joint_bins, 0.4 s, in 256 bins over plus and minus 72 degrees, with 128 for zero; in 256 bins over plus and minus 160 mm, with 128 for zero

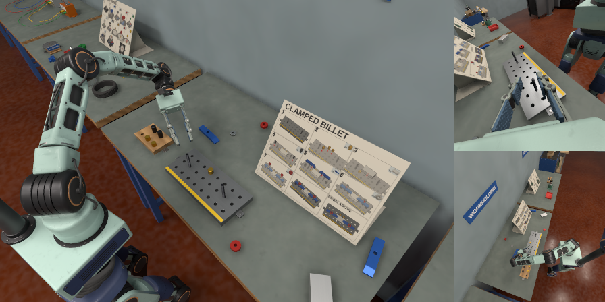R joints -37 61 -30 74 -13 95 -42, 466 0 141, -48 -72 -50, -83 56 0, 39. Torso joints 406. Base. Camera -47 -609 869, 54 43 -73, 56 -82 -7

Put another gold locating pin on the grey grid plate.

119 105 138 145 138 101 131 71 128 128 128 128
